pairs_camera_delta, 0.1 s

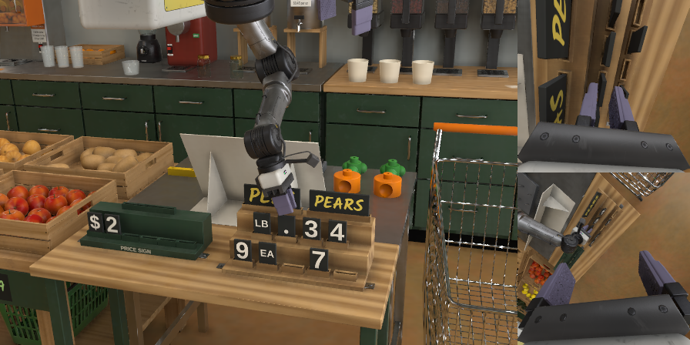R 163 -295 1175, 10 81 57, 53 45 -72, 94. L 68 84 1502, 33 92 22, -31 32 -90, 20. Camera 741, -3 -94 -34

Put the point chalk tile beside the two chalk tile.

R: position x=+0 y=+0 z=+0 | L: position x=-1 y=+2 z=+1
